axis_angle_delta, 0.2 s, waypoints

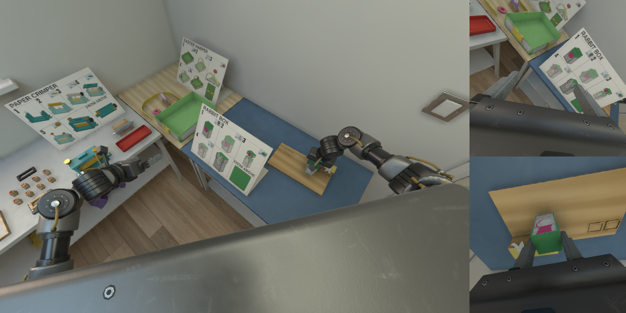R 451 -496 846, 14 -13 -98, 69 72 1, 48. L 538 250 1024, 68 -46 -56, -31 -88 35, 110. Camera 117 -15 1625, 51 -11 -85, -21 -98 0

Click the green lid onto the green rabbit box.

right position: -0.2 -0.7 -0.4; rotation: 0.00 0.00 -1.00 4.5; gripper: 4.2
left position: 0.0 -0.1 0.0
